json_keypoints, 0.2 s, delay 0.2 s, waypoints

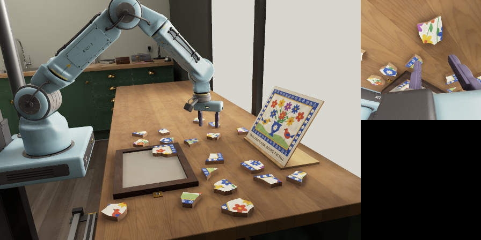R 616 -6 73, 0 0 -100, 83 -56 0, 51. Base. Camera 358 -933 397, 18 94 -30, 98 -20 -5
{"arm": {"points": [617.0, -5.6, 193.0, 586.9, 14.0, 73.1, 646.1, -25.5, 72.9]}, "base": [0.0, 0.0, 0.000]}

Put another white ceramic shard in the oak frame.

{"arm": {"points": [716.6, 19.0, 191.9, 682.0, 29.6, 72.1, 750.0, 8.4, 71.8]}}
